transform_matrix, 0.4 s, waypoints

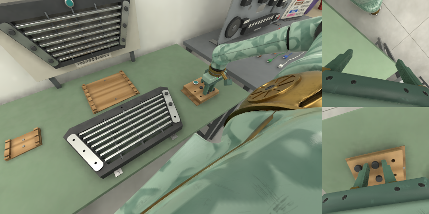R 292 -565 45, 0 -1 -100, 17 98 -1, 32. L 313 328 131, 1 0 -100, -33 94 0, 110. Base. Head -44 53. Camera 110 -51 545, 44 -42 -80, -69 -72 0
right matrix: -0.985 0.174 0.004 0.292 0.174 0.985 -0.008 -0.565 -0.005 -0.007 -1.000 0.045; gripper: 0.032
left matrix: -0.944 -0.330 0.006 0.313 -0.330 0.944 0.000 0.328 -0.006 -0.002 -1.000 0.131; gripper: 0.110
base: 0.000 0.000 0.000
head: -0.760 0.919

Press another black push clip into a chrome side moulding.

right matrix: -0.985 0.175 0.004 0.292 0.174 0.985 -0.009 -0.565 -0.005 -0.008 -1.000 0.046; gripper: 0.000
left matrix: -0.944 -0.330 0.006 0.313 -0.330 0.944 0.000 0.328 -0.005 -0.002 -1.000 0.131
head: -0.759 0.919
